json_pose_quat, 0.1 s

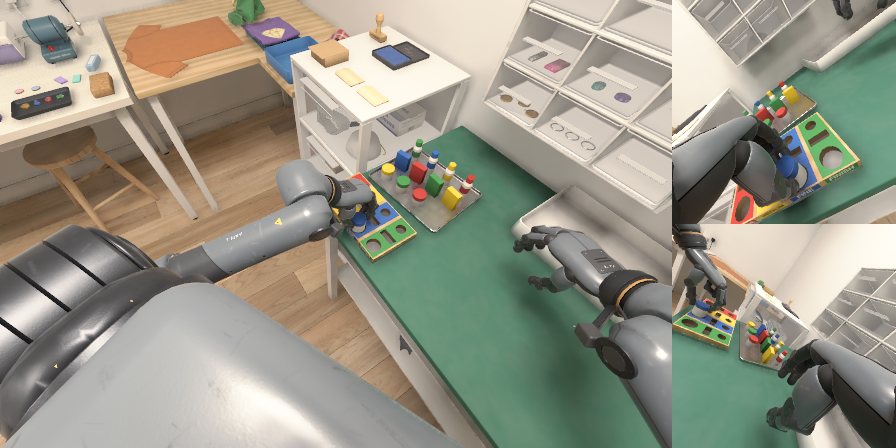R 494 -144 136, 24 20 -95, 73 60 32, 44, tips 17 17 124, 26 77 125, 6 77 125, -15 77 121. L 467 193 62, 10 -7 -99, -92 36 -11, 28, tips 17 -23 124, 25 -69 125, 6 -67 124, -14 -42 56. Base. Camera 111 37 610, 48 29 -83, 52 -85 0
{"right": {"position": [0.494, -0.144, 0.136], "rotation": [0.067, 0.423, 0.892, 0.145], "gripper": 0.044, "thumb": [0.017, 0.017, 0.124], "index": [0.026, 0.077, 0.125], "middle": [0.006, 0.077, 0.125], "ring": [-0.015, 0.077, 0.121]}, "left": {"position": [0.467, 0.193, 0.062], "rotation": [0.022, -0.562, 0.825, -0.054], "gripper": 0.028, "thumb": [0.017, -0.023, 0.124], "index": [0.025, -0.069, 0.125], "middle": [0.006, -0.067, 0.124], "ring": [-0.014, -0.042, 0.056]}, "base": [0.000, 0.000, 0.000]}

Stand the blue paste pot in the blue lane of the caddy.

{"right": {"thumb": [0.017, 0.016, 0.124], "index": [0.026, 0.076, 0.125], "ring": [-0.015, 0.076, 0.121]}, "left": {"position": [0.467, 0.193, 0.058], "gripper": 0.013, "thumb": [0.018, -0.037, 0.121], "index": [0.025, -0.060, 0.123], "middle": [0.006, -0.061, 0.123], "ring": [-0.014, -0.043, 0.056]}}
